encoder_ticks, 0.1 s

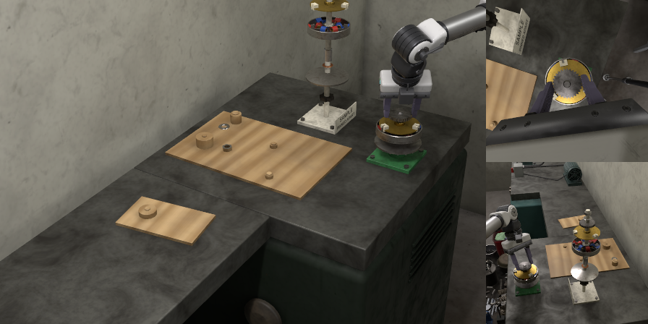R joints 86 108 -79 136 -89 97 122, 575 -162 990, 11 -37 -92, -95 -31 1, 53. Torso joints 623. Base. Camera 302 1465 1856, 33 -79 -52, -93 -37 -3
3031,3275,1146,3600,1038,3150,3442,53,623,0,0,2048

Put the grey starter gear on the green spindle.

3029,3272,1137,3603,1029,3147,3445,49,623,0,0,2048
